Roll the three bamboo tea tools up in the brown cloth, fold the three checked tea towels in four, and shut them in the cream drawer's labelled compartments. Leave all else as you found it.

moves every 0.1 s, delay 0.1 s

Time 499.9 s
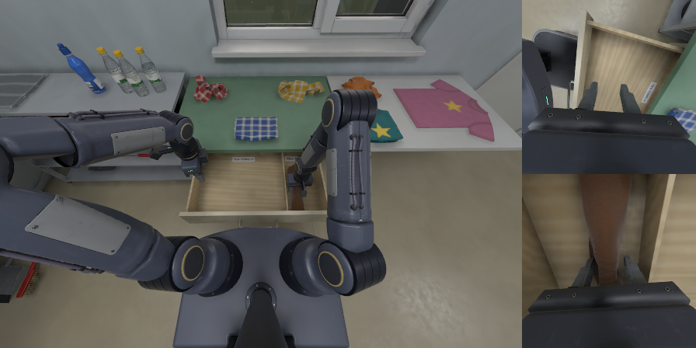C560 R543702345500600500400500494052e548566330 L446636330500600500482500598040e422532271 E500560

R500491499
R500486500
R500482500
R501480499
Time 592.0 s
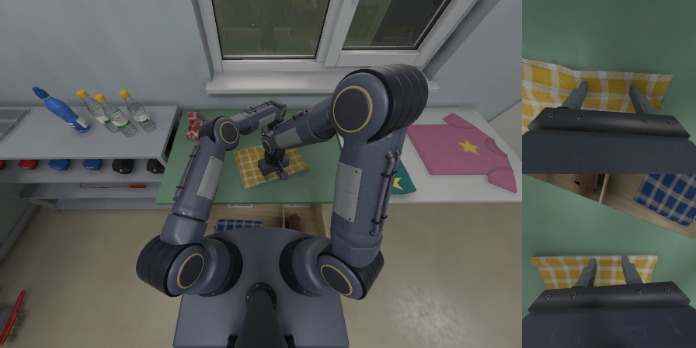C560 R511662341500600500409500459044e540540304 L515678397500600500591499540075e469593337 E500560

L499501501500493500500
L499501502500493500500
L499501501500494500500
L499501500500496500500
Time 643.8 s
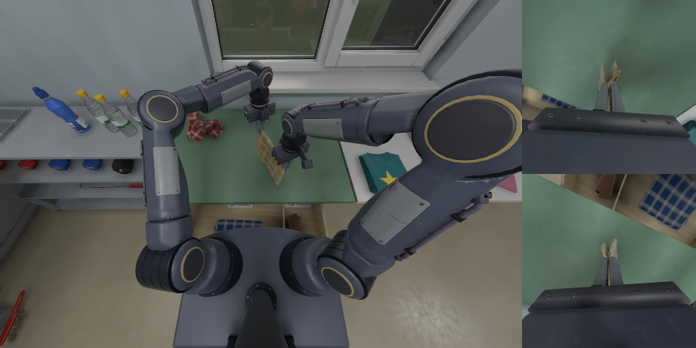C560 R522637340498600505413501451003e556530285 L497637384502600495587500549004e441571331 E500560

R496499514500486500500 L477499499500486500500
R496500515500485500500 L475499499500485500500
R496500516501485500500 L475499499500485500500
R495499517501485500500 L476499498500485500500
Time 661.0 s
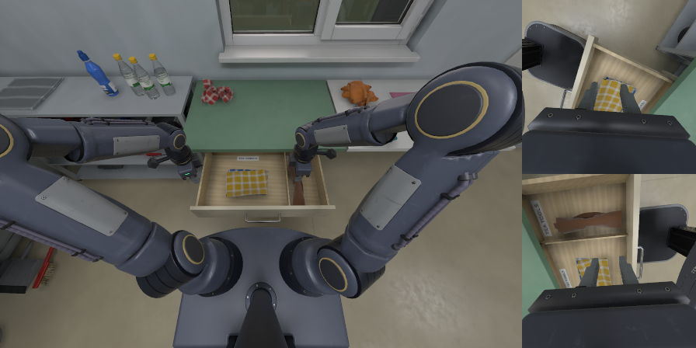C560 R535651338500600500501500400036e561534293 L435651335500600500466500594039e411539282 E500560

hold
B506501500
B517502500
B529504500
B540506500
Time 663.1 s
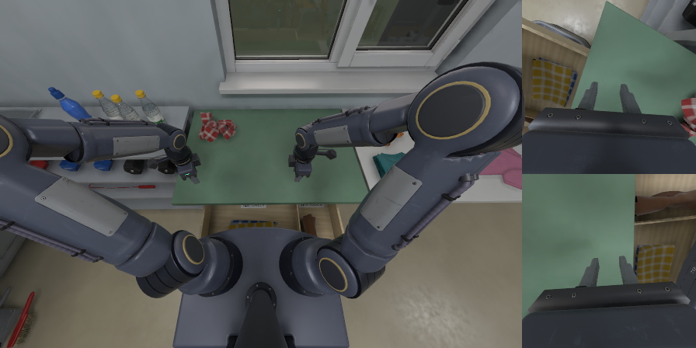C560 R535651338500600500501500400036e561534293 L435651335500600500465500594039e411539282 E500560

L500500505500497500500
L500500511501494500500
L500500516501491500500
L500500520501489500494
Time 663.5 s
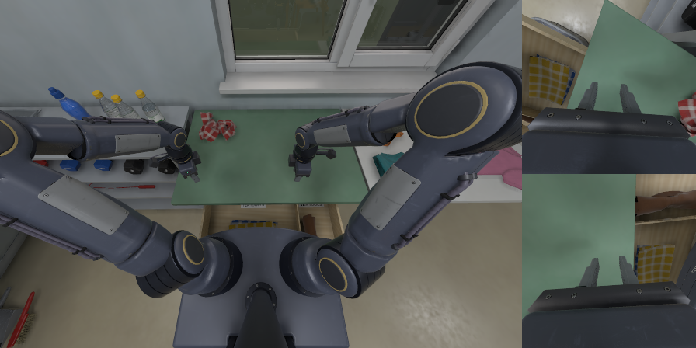C560 R535651338500600500501500400036e561534293 L435651337500600500461500592039e411540284 E500560

L500500524501487500500
L500501526501485499500
L499501528502484499500
L499501531502483500500
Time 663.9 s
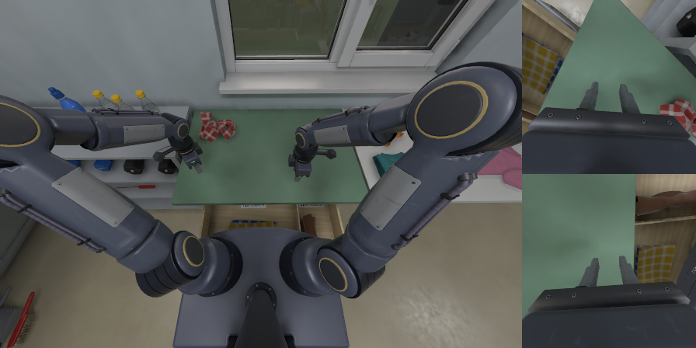C560 R535651338500600500501500400036e561534293 L434652348501600501444499583033e411543291 E500560

L499501532501483500500
L500501532501482500500
L500502532502482500500
L500502532502482500500
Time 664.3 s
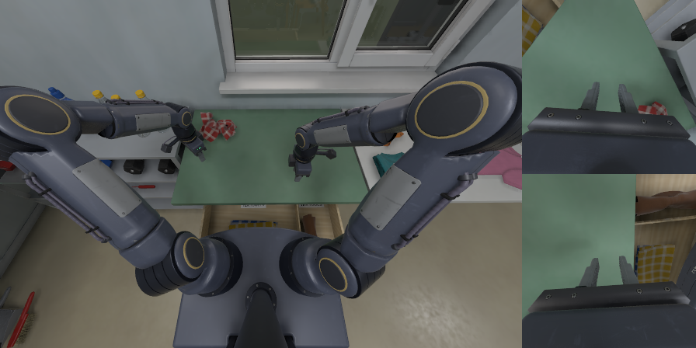C560 R535651338500600500501500400036e561534293 L434653362500600503424498565033e412548300 E500560

L499502530501483499500
L499502529501484499500
L499503528501484500500
L500504529501484500500
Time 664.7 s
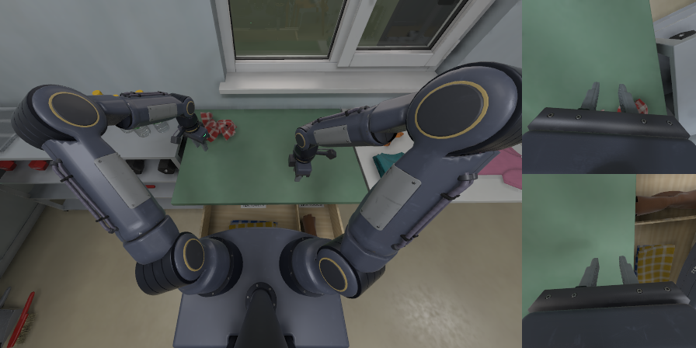C560 R535651338500600500501500400036e561534293 L433654375500600504410498544033e415553309 E500560

L500506530500483499500
L499508531500482499500
L499511532501481500500
L499512530501482500500
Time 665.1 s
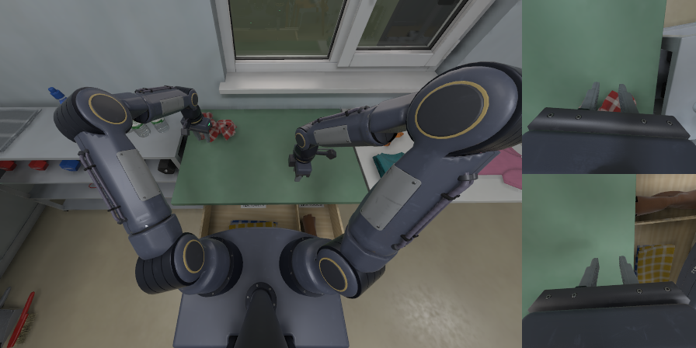C560 R535651338500600500501500400036e561534293 L433657389500600504402499519033e419561318 E500560

L499512528501484499500
L499512526501485499500
L499512522500488500500
L499512517500491500500
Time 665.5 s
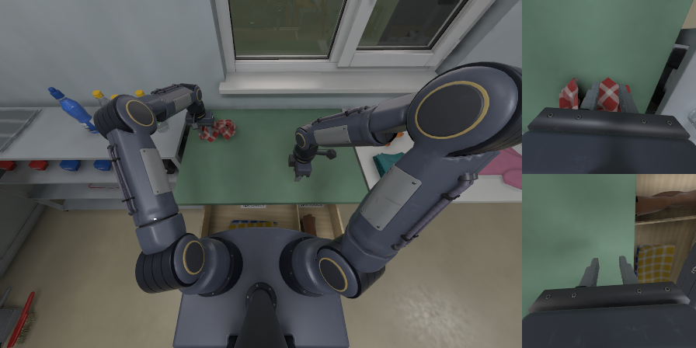C560 R535651338500600500501500400036e561534293 L432663402500600505400500494033e424571327 E500560

L500512512
L500511507501499500500
L500511505
L500512504
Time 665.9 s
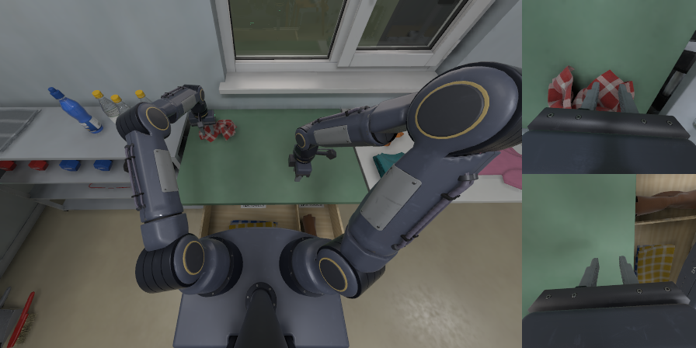C560 R535651338500600500501500400036e561534292 L432668407499600505401500486033e426580332 E500560

L500511503
L500510502
L500509500
L501508499
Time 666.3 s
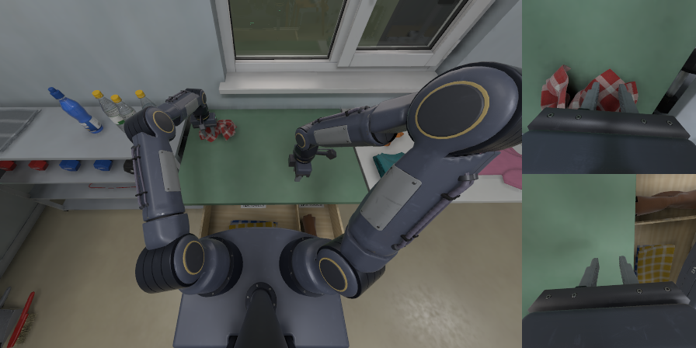C560 R535651338500600500501500400036e561534292 L432673409499600505401500486033e427584334 E500560

L501507499
L500506499
L500505499
L500505499
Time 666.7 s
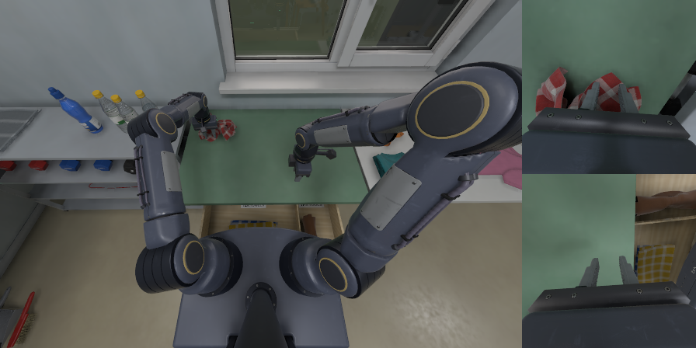C560 R535651338500600500501500400036e561534292 L432677409499600505401500486033e427586335 E500560

L500504499
L500503499
Le497506501
L500503499
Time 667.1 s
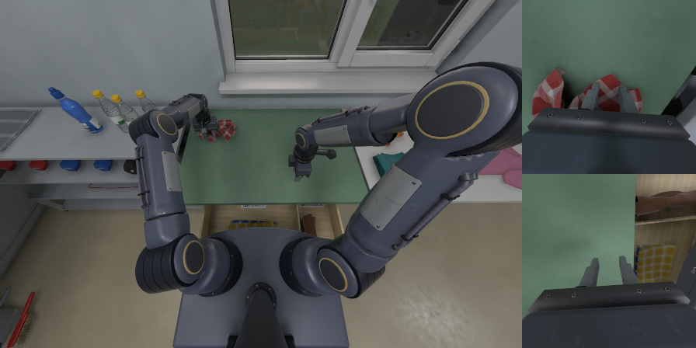C560 R535651338500600500501500400036e561534293 L432678410499600505401500486033e427587335 E500560

hold
R500499499
hold
hold
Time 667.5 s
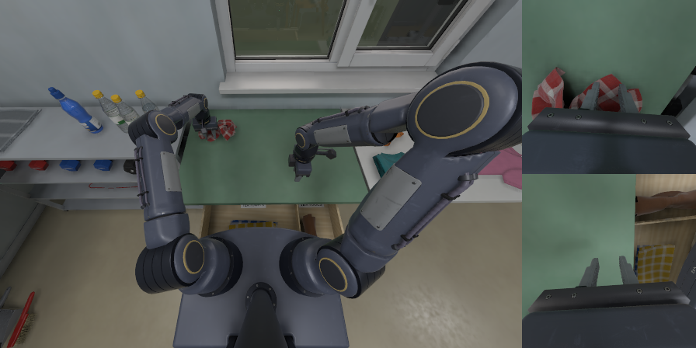C560 R535651338500600500501500400036e561534293 L432678410499600505401500486033e426588335 E500560

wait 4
L501503499500500499495
hold
hold
hold
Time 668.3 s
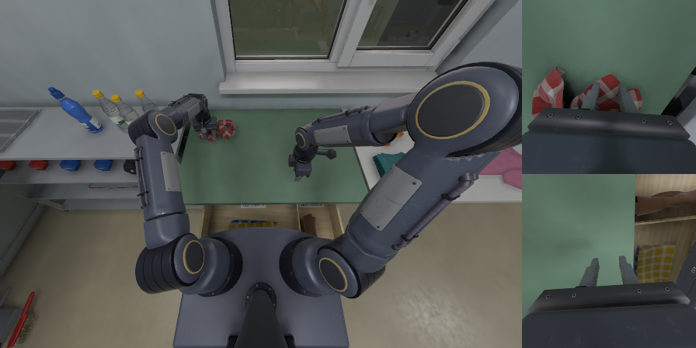C560 R535651338500600500501500400036e561534293 L432678410499600506401500485029e426588335 E500560

L501502498499500500497
hold
hold
hold
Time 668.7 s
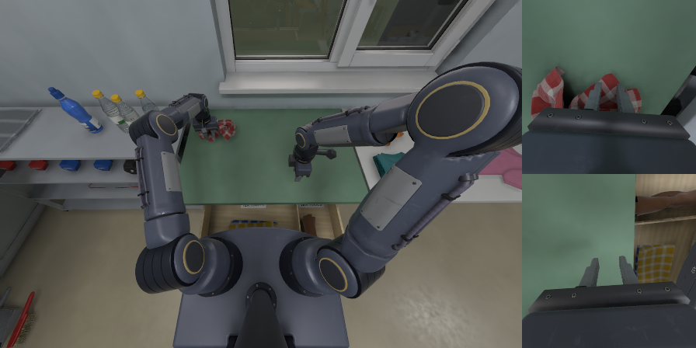C560 R535651338500600500501500400036e561534293 L432678410499600505401499485026e427588335 E500560

L501502498500500499495
hold
hold
hold
L501502498500500500497
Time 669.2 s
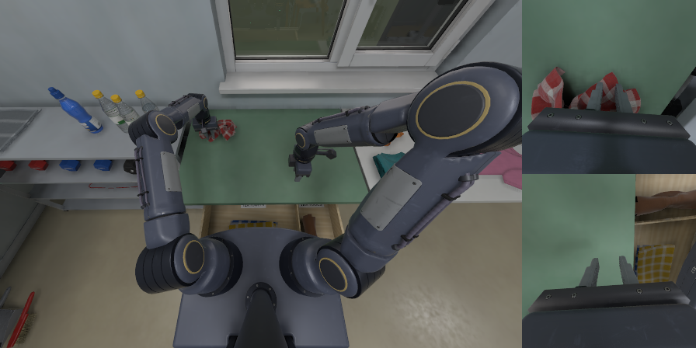C560 R535651338500600500501500400036e561534293 L432678410499600505401500485021e427588335 E500560

hold
hold
hold
L501502498500501500495
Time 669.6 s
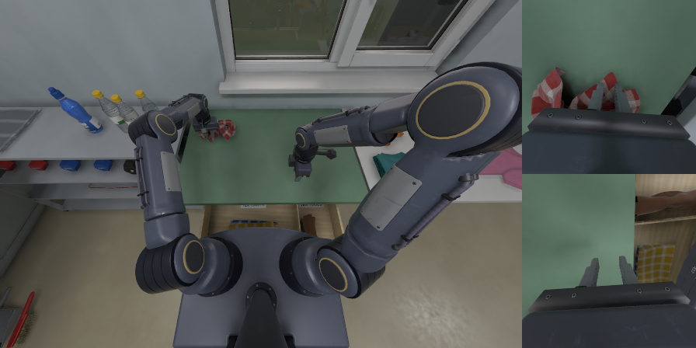C560 R535651338500600500501500400036e561534293 L432678410499600505401500485018e427587335 E500560

hold
hold
hold
L501502499499500499497
hold
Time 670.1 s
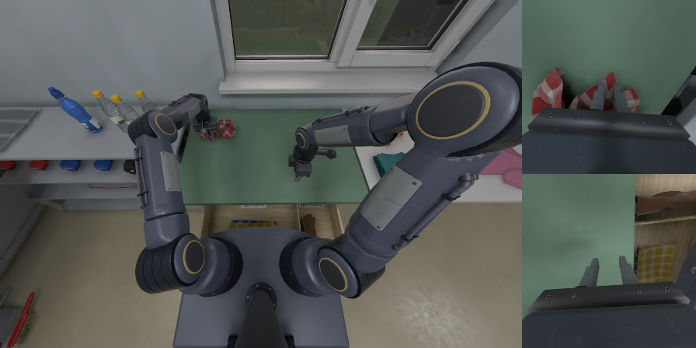C560 R535651338500600500501500400036e561534293 L432678410499600506401500486014e427587335 E500560

L500502498500500500500
hold
L501502498500500500497
hold
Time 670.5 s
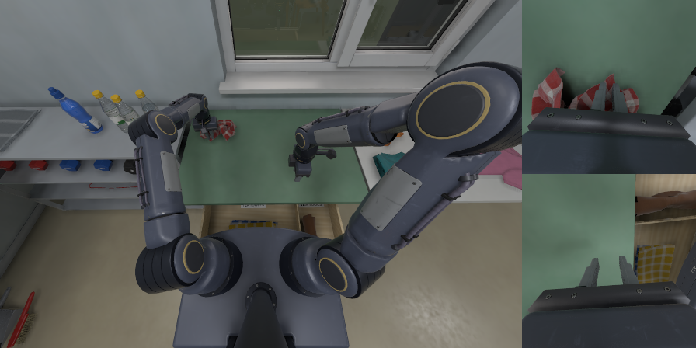C560 R535651338500600500501500400036e561534293 L432678410499600505401500485011e426588335 E500560

L501502499500500500503
hold
L501502498500500500497
hold
L500502498499500500497
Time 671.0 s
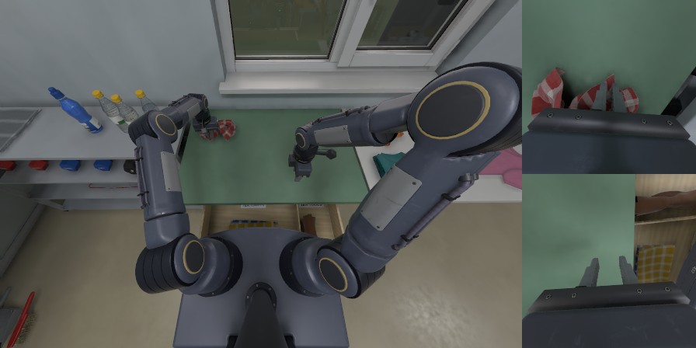C560 R535651338500600500501500400036e561534293 L432678410499600505401500485008e427587335 E500560

hold
L501502498500500499497
hold
hold
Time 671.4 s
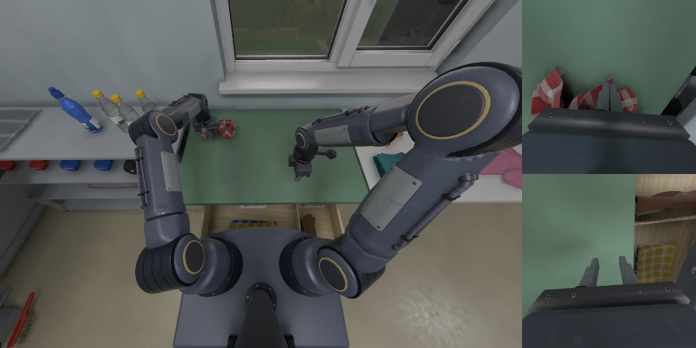C560 R535651338500600500501500400036e561534292 L432678410499600505401500485000e426588335 E500560

hold
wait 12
L501502499500501500510
L501502498500501500508
hold
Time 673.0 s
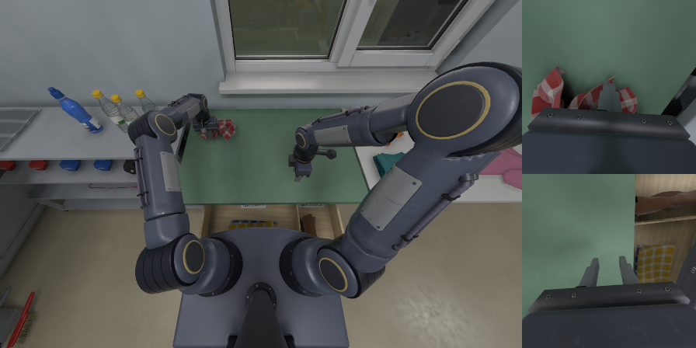C560 R535651338500600500501500400036e561534293 L432678410500600505401500485000e426588335 E500560

hold
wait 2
L500502498500500500508
hold
hold
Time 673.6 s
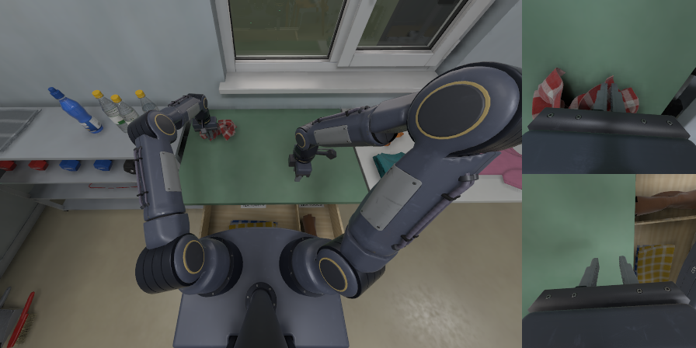C560 R535651338500600500501500400036e561534293 L432678410499600505401500486006e426587335 E500560

hold
L501502498
hold
L501502498499500500508
hold
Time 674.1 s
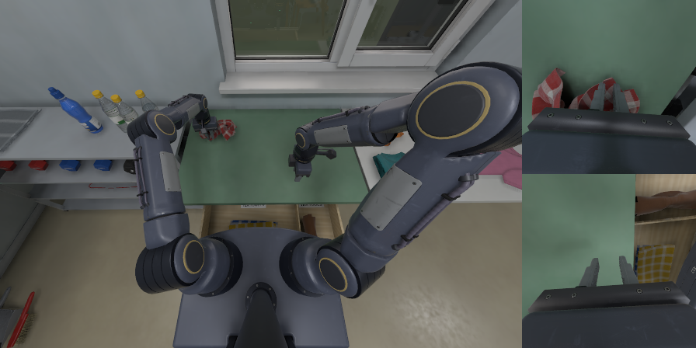C560 R535651338500600500501500400036e561534292 L432678409499600506401500485013e426587335 E500560

hold
hold
L500502498500500500507
L500502497
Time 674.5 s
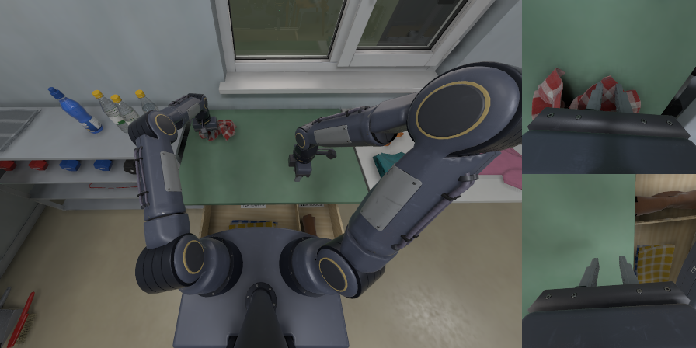C560 R535651338500600500501500400036e561534292 L432678409499600505401500485027e426588335 E500560

hold
hold
L500502497500500500506
hold
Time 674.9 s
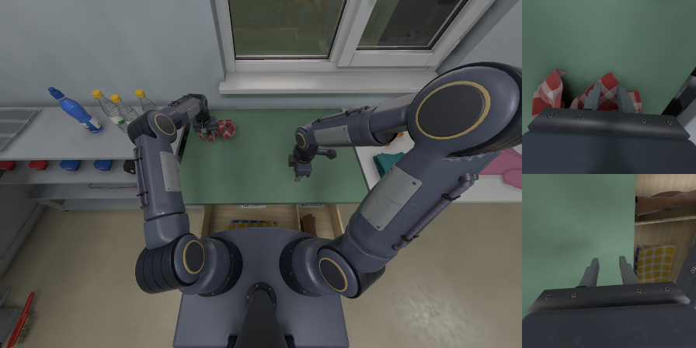C560 R535651338500600500501500400036e561534292 L432678409499600505401500485033e426587335 E500560

hold
hold
L500501498500500500506
hold
L500501498
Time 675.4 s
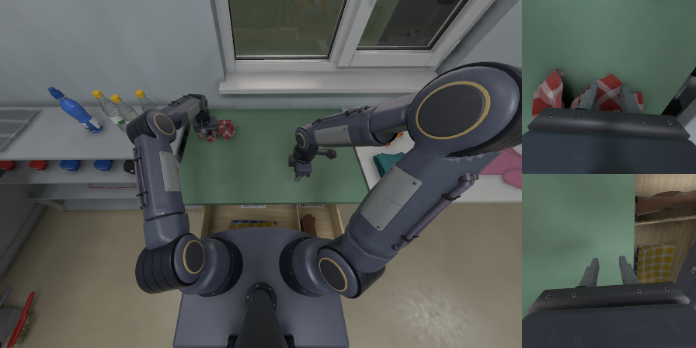C560 R535651338500600500501500400036e561534292 L432678409499600505401500485039e426587335 E500560

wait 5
L500501498
L501501497
L501501495
L501501493
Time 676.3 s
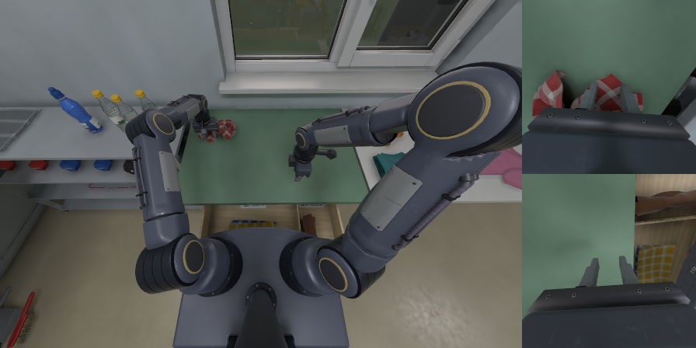C560 R535651338500600500501500400036e561534292 L432678408499600505401500485039e426586334 E500560

L501501490
L502501487
L502501485
L502501483
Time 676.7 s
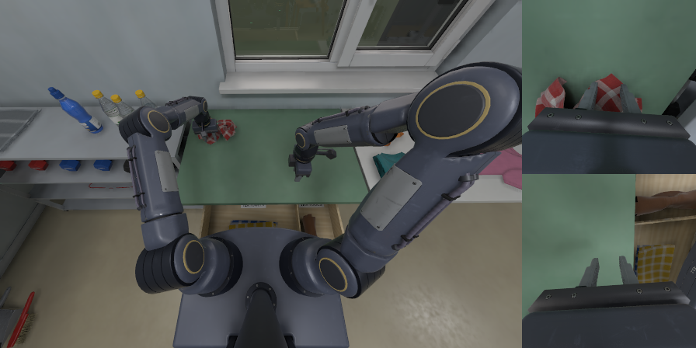C560 R535651338500600500501500400036e561534292 L432678404499600506401500485039e425583333 E500560

L502501482
L502501483
L502501483
L502501484
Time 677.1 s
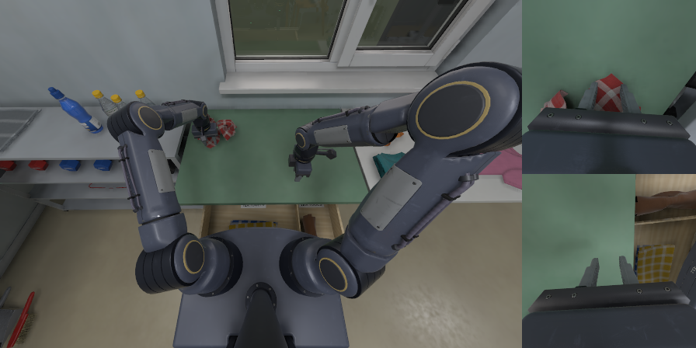C560 R535651338500600500501500400036e561534292 L433678398499600506401500485039e423577330 E500560

L502501487
L501501490
L501499493
L501494495
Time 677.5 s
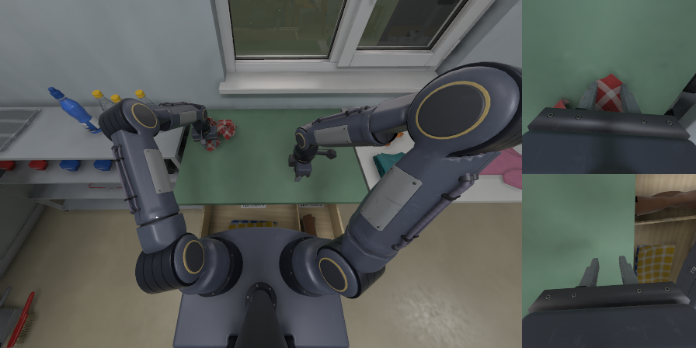C560 R535651338500600500501500400036e561534292 L434678394499600505401500485039e423574328 E500560

L501487497
L500480498
L500478498
L500478498
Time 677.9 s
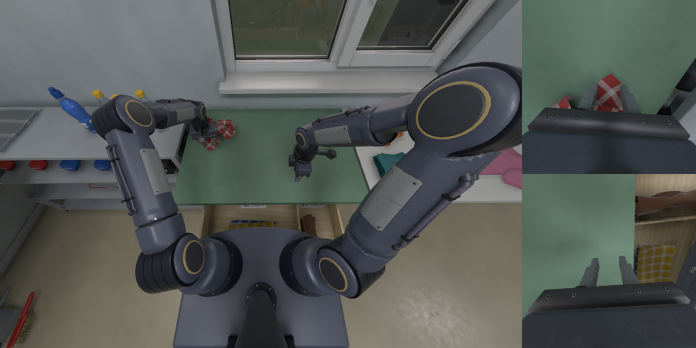C560 R535651338500600500501500400036e561534292 L434672393499600505401500485040e422570326 E500560

L501482499
L501490499
L500495499
hold
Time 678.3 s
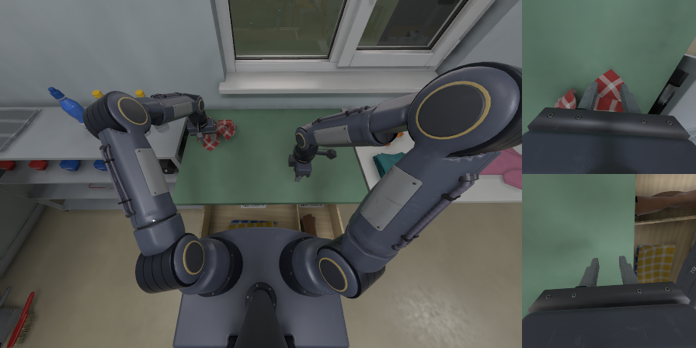C560 R535651338500600500501500400036e561534292 L434666392499600505401500485040e422566324 E500560

hold
hold
L500500499499503500500
L499501500499507500500
L498502500500511500500
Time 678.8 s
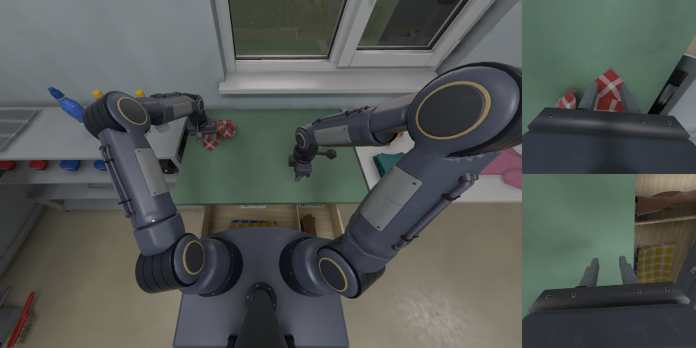C560 R535651338500600500501500400036e561534292 L434666392500600505401500487040e422566324 E500560

L498502501500513500500
L498502501499515501500
L497502501499517501500
L497503501499518500500
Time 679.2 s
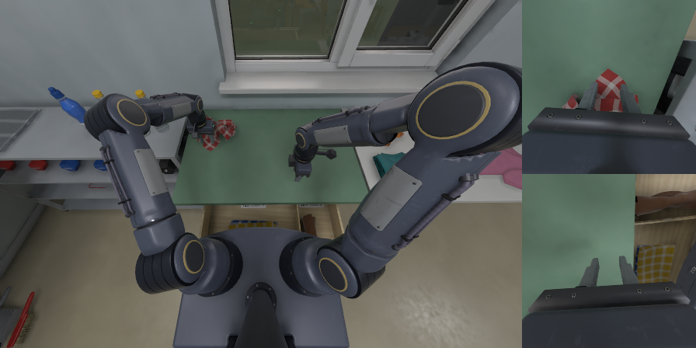C560 R535651338500600500501500400036e561534292 L433668393500600504400500506040e421569325 E500560

L496503501499519500500
L497504501499519501500
L497504501499518501500
L497504500499517500500
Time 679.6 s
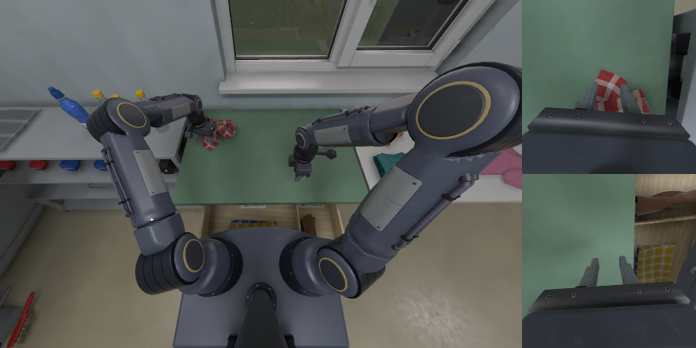C560 R535651338500600500501500400036e561534292 L431669394500600502406499533040e419572325 E500560

L497504500499515500500
L498504501499512500500
L499504500499510500500
L499504499500507500500
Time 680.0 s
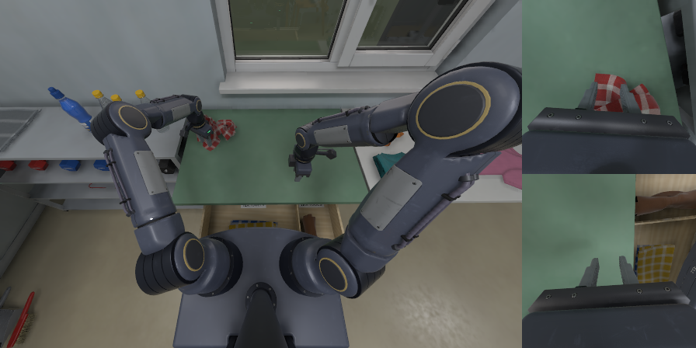C560 R535651338500600500501500400036e561534292 L430671395500600500416500554040e417575327 E500560

L499504500500504501500
L500504500
L501505499
L501506499
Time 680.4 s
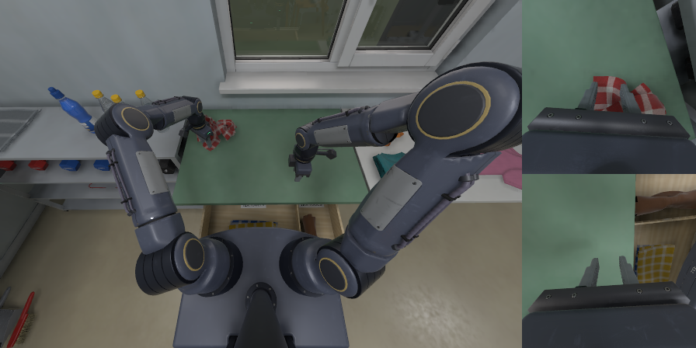C560 R535651338500600500501500400036e561534292 L430674395500600499420500560040e417577327 E500560

L500506499
L500506499
L500506499e497507502
L501506499
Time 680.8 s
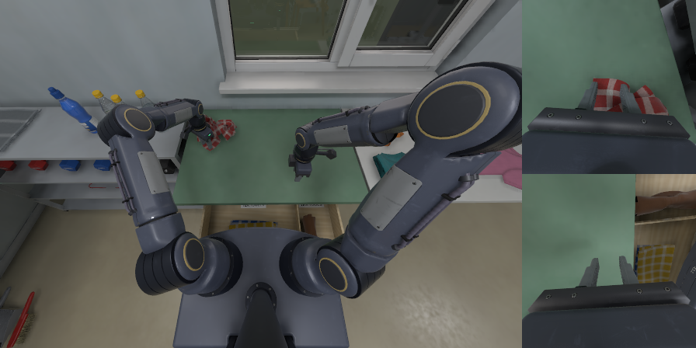C560 R535651338500600500501500400036e561534292 L430677395500600499420500560040e417578328 E500560

L500505499
L500503499
hold
hold
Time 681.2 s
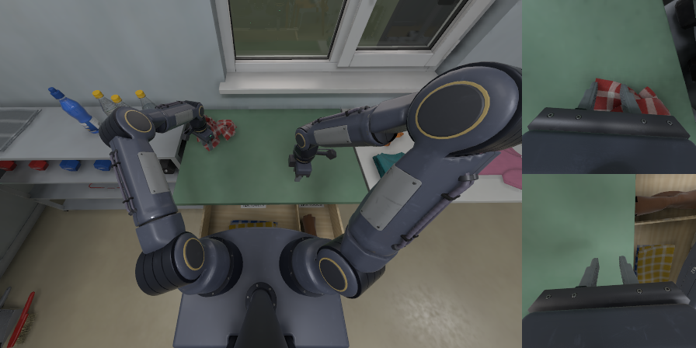C560 R535651338500600500501500400036e561534293 L430678395500600500420500559040e417580329 E500560

hold
L500503499500500499494
hold
hold
hold
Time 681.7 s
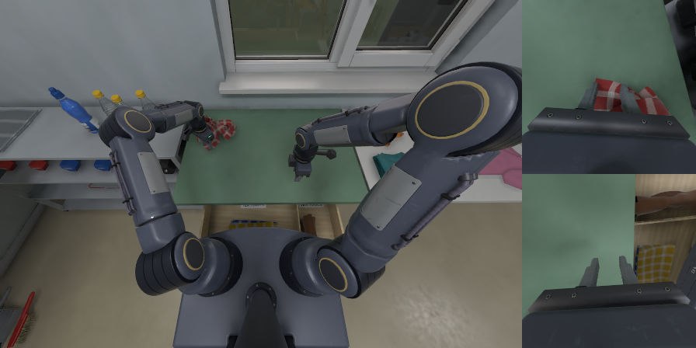C560 R535651338500600500501500400036e561534293 L430678395500600500420500559037e416580329 E500560

hold
hold
L500502498499500500496
hold
hold
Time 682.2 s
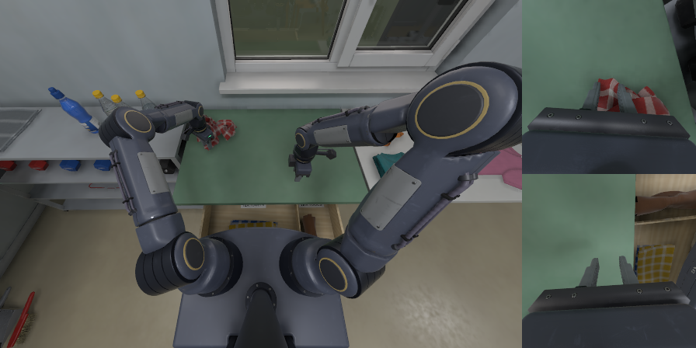C560 R535651338500600500501500400036e561534293 L430678395500600500419500559030e416580329 E500560

L501503497500500500495
hold
hold
L500502498499501500496
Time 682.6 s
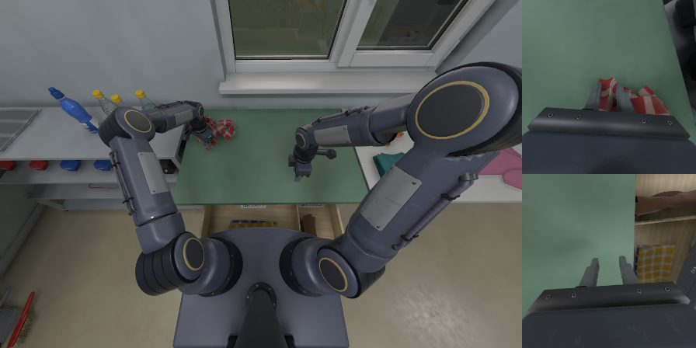C560 R535651338500600500501500400036e561534293 L430678395500600500419499559025e416580329 E500560

hold
hold
hold
L501503498500500500495
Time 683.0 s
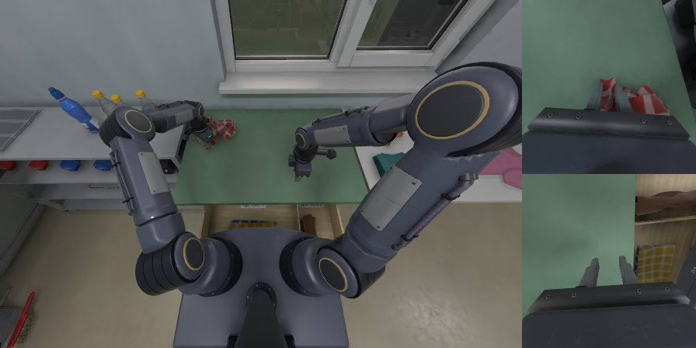C560 R535651338500600500501500400036e561534293 L430678395500600500420500560021e417580329 E500560

hold
hold
hold
L500502498499500499495
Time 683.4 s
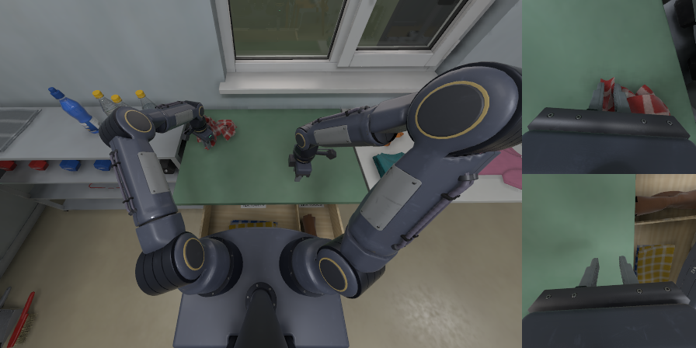C560 R535651338500600500501500400036e561534293 L430678395499600500420499560017e417580329 E500560

hold
hold
hold
L500503498500500500497
